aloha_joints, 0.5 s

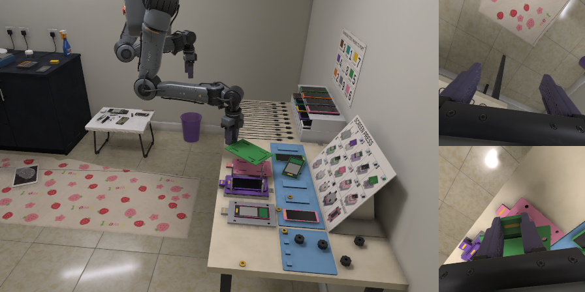R joints -17 -7 22 113 9 -94 27, 294 -371 116, 0 0 -100, 86 51 0, 29. L joints -32 -1 9 134 16 -103 -23, 239 311 195, 0 0 -100, 0 100 0, 94. Torso joints 619. Base. Camera -107 -1540 828, 24 82 -52, 96 -27 3
[-0.554, -0.024, 0.150, 2.334, 0.274, -1.791, -0.408, 1.00, -0.302, -0.120, 0.391, 1.965, 0.159, -1.642, 0.473, 0.31, 0.619, 0.000, 0.000, 0.000]

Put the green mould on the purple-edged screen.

[-0.553, -0.023, 0.149, 2.334, 0.273, -1.791, -0.406, 1.00, -0.161, -0.203, 0.887, 1.910, -0.098, -1.650, -0.237, 0.23, 0.619, 0.000, 0.000, 0.000]
